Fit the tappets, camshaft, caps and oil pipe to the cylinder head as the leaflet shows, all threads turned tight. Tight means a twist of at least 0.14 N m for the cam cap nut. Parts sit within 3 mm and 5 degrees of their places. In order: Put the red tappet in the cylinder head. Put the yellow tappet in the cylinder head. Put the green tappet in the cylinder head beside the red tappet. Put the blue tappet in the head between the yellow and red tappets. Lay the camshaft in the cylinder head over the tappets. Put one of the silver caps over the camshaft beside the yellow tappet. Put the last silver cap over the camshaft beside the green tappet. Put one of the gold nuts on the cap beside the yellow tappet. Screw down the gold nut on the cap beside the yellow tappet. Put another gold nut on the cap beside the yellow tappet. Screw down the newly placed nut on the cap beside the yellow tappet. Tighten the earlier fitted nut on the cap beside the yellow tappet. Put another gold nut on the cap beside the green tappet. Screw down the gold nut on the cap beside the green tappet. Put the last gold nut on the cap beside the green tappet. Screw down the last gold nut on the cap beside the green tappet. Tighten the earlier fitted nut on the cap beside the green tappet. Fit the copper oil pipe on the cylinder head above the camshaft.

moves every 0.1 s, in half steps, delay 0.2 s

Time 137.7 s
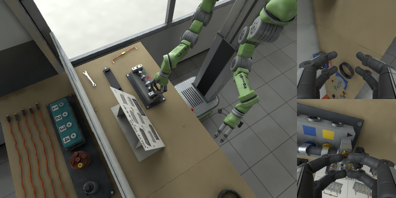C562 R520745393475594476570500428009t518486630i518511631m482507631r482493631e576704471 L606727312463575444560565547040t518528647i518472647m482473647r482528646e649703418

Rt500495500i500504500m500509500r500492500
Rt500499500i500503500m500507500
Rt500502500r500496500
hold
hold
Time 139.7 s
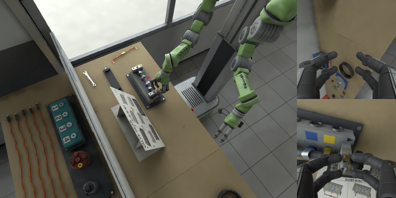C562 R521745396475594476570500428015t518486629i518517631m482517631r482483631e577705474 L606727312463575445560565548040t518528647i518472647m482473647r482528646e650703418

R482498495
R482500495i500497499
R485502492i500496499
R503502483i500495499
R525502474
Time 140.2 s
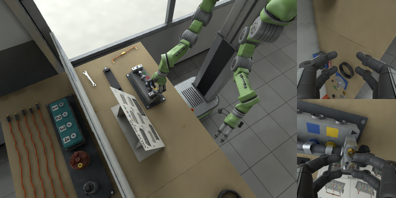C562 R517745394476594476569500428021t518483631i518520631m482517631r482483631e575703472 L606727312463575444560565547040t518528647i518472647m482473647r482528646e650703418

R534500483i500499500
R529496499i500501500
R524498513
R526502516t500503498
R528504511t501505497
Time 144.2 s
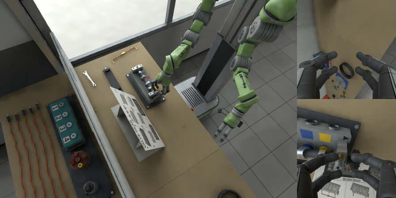C562 R524745393475594477570501428023t519478633i518517630m482517631r482483631e578704472 L606727312463575444560565547040t518528647i518472647m482473647r482528646e649703418

R486498521t500502499
Rt500498501
hold
hold
R493500508
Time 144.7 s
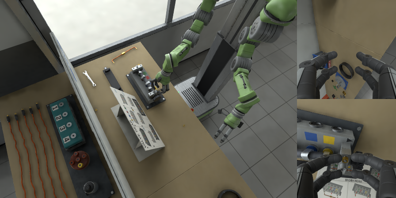C562 R523745396475594476569500428017t518484630i518517630m482517631r482483631e579705474 L606727312463575444560565547040t518528647i518472647m482473647r482528646e649703418

R486500512
R481500507
R481498498
R479498495
R475498490i500498501
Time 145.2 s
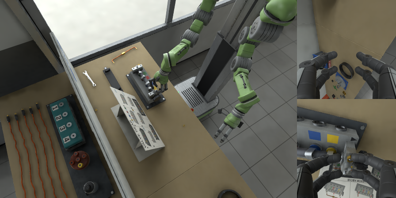C562 R520746397476594477570500428018t518483630i518518630m482517631r482483631e577705474 L606727312463575444560565547040t518528647i518472647m482473647r482528646e649703418

R476500492
R483502493i500495499
R504502485i500494499
R528500475i500494499
R536498482i500498499
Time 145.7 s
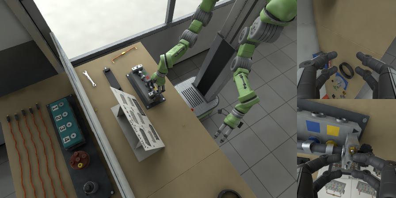C562 R516745394475594477569500428019t518483630i518519631m482517631r482483631e574702471 L606727312463575445560565547040t518528647i518472647m482473647r482528646e649703418

R529498499i500501500
R521498512
R523502515
R526504512t501505498
R522502509t501506498
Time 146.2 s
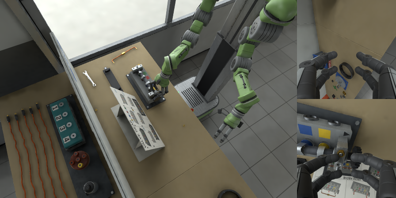C562 R522745392475594476569501428021t518479632i518516630m482517631r482483631e577703471 L606727312463575445560565547040t518528647i518472647m482473647r482528646e649703418

R500502518e501514511 Le499498498
R477500529t500507497
R467500523500500500500t500502499
R472498507t500499500
R478498495t500498501
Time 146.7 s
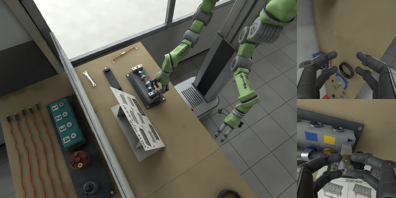C562 R521746397475594476570500428015t519485630i518517630m482517631r482483631e578706474 L606727312463575445560565548040t518528647i518472647m482473647r482528646e650702418

R479498495
R479498495i500495498
R483502493i500494498
R503504483i500493498
R525502474
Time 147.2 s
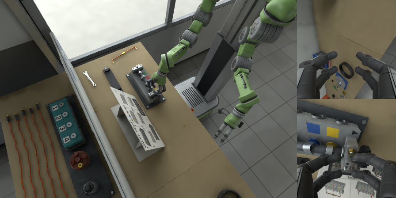C562 R516745394475594476570500428022t519483631i518521631m482517631r482483631e575704472 L606727312463575444560565547040t518528647i518472647m482473647r482528646e650702418

R534498483i500498500
R530496501i500501501
R524498513i500502501
R525502514
R525502510t500504498
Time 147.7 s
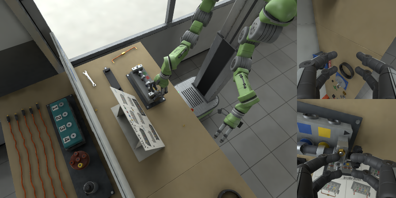C562 R521745392475594476570501428020t518480632i518516630m482517631r482483631e577704471 L606727312463575445560565547040t518528647i518472647m482473647r482528646e649702418

R520502508t500505497
R498502519t500507497
R477500529t500507497
R469498522t500502499
R472498507t500499501
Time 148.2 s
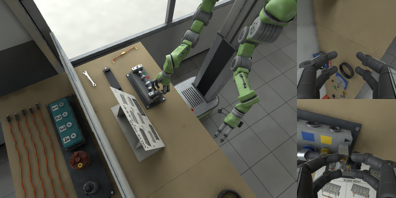C562 R523746395475594476570500428017t518484630i518517631m482517631r482483631e579705473 L606727312463575444560565547040t518528647i518472647m482473647r482528646e649702418

R478498495t500498501
R479498495t500498501
R479498495i500495498
R483502493i500494498
R503504483i500493498
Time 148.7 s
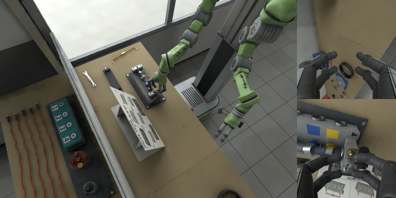C562 R517745395475594476570500428022t518483630i518521632m482517631r482483631e575704472 L606727312463575444560565547040t518528647i518472647m482473647r482528646e650702418

R525502474
R534500483i500498500
R530496501i500501500
R524498513i500502501
R524500513
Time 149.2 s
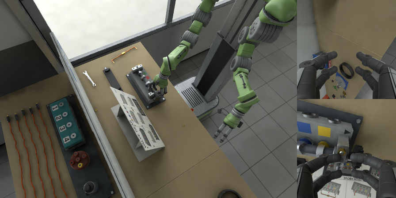C562 R520746391475594476570501428017t518482631i518515630m482517631r482483631e576703470 L606727312463575445560565547040t518528647i518472647m482473647r482528646e649702418

R525502510t500505498
R520502508
R498502519t500507497
R477500529t500507497
R469498522t500503499
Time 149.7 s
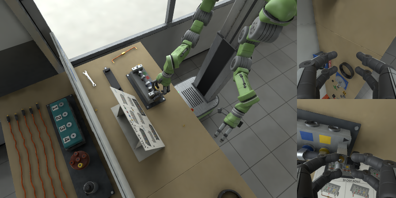C562 R524746394475594476570501428020t518480632i518517631m482517631r482483631e579705473 L606727312463575444560565547040t518528647i518472647m482473647r482528646e649702418

R472498507t500499500
R478498495t500498501
R479500495
R479498495i500495498
R482502495t500499500i500494498
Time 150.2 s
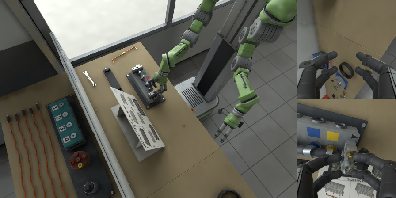C562 R518746396475594476570500428021t518484630i518521632m482517631r482483631e576704473 L606727312463575444560565547040t518528647i518472647m482473647r482528646e650702418

R497502490i500493498
R513500485i500494498
R517498489
Ri500500499
Ri500502501
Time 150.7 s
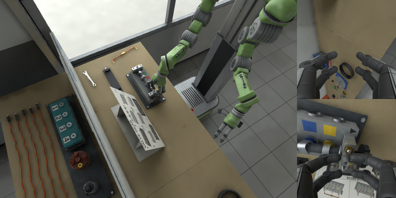C562 R517746392475594476570500428016t518483630i518515630m482517631r482483631e575702470 L606727312463575445560565547040t518528647i518472647m482473647r482528646e649702418

hold
R500498500i500502501
R506500495
R514500488
R520500495
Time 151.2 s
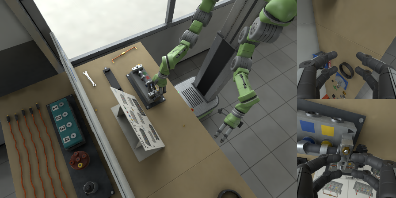C562 R518746392475594476570500428018t518483630i518516630m482517631r482483631e575702470 L606727312463575444560565547040t518528647i518472647m482473647r482528646e649702418

R522498505
R524500513t500501500
R526504516
R529506517t501506497
R526504512
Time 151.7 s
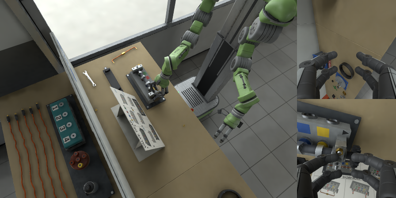C562 R522745391475594476570501428024t518477633i518517630m482517631r482483631e577703471 L605727312463575445560565547040t518528647i518472647m482473647r482528646e649702418

R503504519t500509496
R477500529t500510496
R467500523t500502499
R473500504t500498501
R479498495
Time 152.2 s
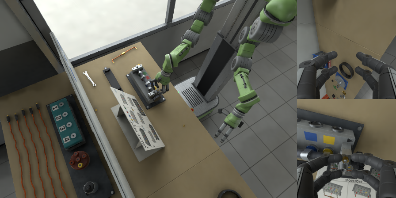C562 R522746396475594476570500428015t519486629i518517630m482517631r482483631e578705474 L606727312463575445560565548040t518528647i518472647m482473647r482528646e650702418

R480498496
R482498495i500497499
R485502492i500496499
R504502480i500495499
R525502474i500496499
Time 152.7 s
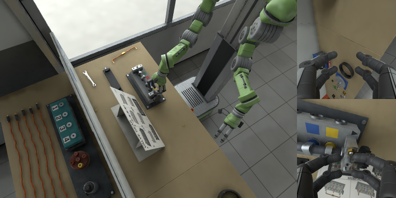C562 R517746394475594476570500428021t519484630i518520631m482517631r482483631e575703472 L606727312463575444560565547040t518528647i518472647m482473647r482528646e650702418

R534498483i500499500
R530498501
R524498513i500501500
R526502516
R529504513499500498500t500505497
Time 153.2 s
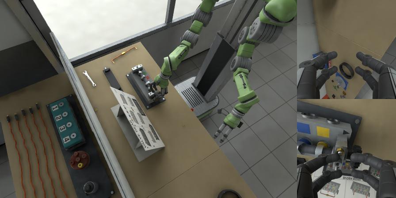C562 R521746391475594476570501428021t518479632i518516630m482517631r482483631e576702470 L606727312463575445560565547040t518528647i518472647m482473647r482528646e649702418

R524502508t500507497
R500502518t500508496
R476500528t500509496
R468500520t500503499
R473498504t500498501
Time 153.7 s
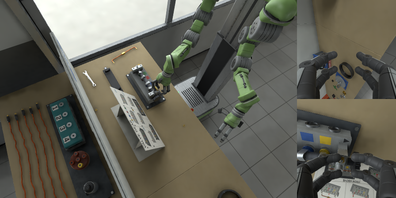C562 R523746395475594476570500429016t519484630i518517630m482517631r482483631e579705473 L606727312463575444560565547040t518528647i518472647m482473647r482528646e649702418

R479498497t500497502
R480498496i500499500
R482500495
R485502492i500496500
R505502482
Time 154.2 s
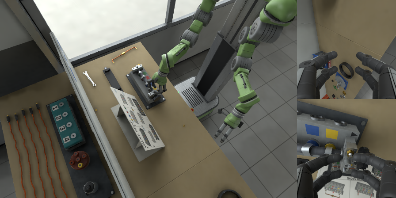C562 R518746395475594476570500428021t519483631i518520631m482517631r482483631e576703473 L606727312463575444560565547040t518528647i518472647m482473647r482528646e650702418

R525502474i500496499
R534498483i500499500
R530498501
R524498513i500501500
R526502516t500503498
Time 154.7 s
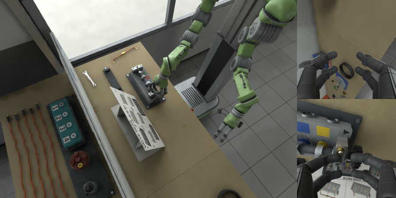C562 R520746390475594476570500428019t518481632i518516631m482517631r482483631e576702470 L606727312463575445560565547040t518528647i518472647m482473647r482528646e649702418

R528504511t500506497
R522504509t500507497
R500502518t500509496
R476500528t500509496
R468500520t500503498
